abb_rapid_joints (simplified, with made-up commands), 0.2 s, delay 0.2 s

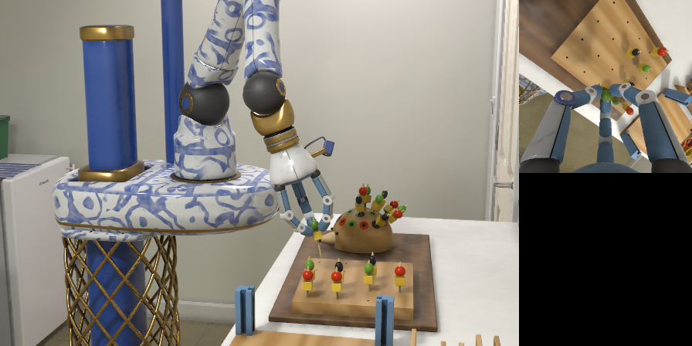R joints 33 26 -29 120 53 39 -29, 355 -323 127, 35 2 -94, 28 -96 8, 12, tips 0 -14 147, 13 7 146, -11 6 146. Torso joints 571. Base. Camera 558 -1656 503, -22 96 -20, 98 22 -1
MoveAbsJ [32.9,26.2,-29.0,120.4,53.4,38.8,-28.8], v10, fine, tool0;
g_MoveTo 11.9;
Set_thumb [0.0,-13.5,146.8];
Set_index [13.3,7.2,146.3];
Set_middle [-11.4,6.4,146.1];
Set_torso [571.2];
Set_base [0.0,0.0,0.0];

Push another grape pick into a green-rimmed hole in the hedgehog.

MoveAbsJ [36.1,25.0,-28.0,121.8,55.4,53.8,-33.1], v200, fine, tool0;
g_MoveTo 0.6;
Set_thumb [0.0,-8.5,143.8];
Set_index [8.3,3.2,143.3];
Set_middle [-8.4,5.4,144.1];
Set_base [0.0,-0.2,0.0];
